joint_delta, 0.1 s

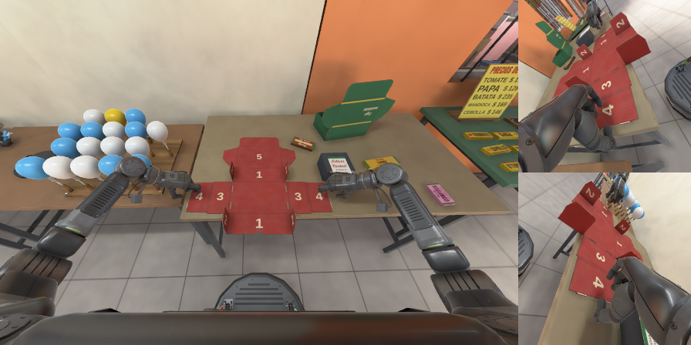R joints 16 41 -11 91 81 -74 -72, 441 -283 37, 17 8 -98, 24 96 12, 26, tips 16 19 107, 16 75 108, 6 43 74, -10 40 66, -21 39 59. L joints 26 48 -28 85 91 -71 -67, 441 281 35, 3 -9 -100, -26 96 -9, 25, tips 17 -19 106, 17 -75 108, 6 -43 74, -10 -40 66, -22 -40 59. Torso joints 325. Base. Head 0 50. Camera 77 0 633, 63 0 -78, 0 -100 0

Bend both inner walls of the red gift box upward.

R493477490460491530449499t500500500i500500500m500500499r500500500l500500500 L496472490454489515464501t500501500i500500500m500500500r500500500l500500500 B500500500 E500499
